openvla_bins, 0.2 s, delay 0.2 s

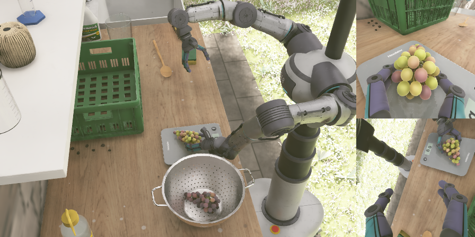R 68 -191 1290, 40 80 44, -83 52 -19, 70, tips 0 -41 96, 8 40 97, -8 40 97. L 50 78 1297, -69 -7 72, 63 -55 55, 51, tips 0 33 96, 8 -29 97, -8 -30 97. Camera 1027, -4 -70 -71

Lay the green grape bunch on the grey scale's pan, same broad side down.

128 128 128 128 128 128 214 128 128 128 128 128 128 128 128 128 128 128 128 128 128 128 163 128 128 128 128 127 127 128 127 127
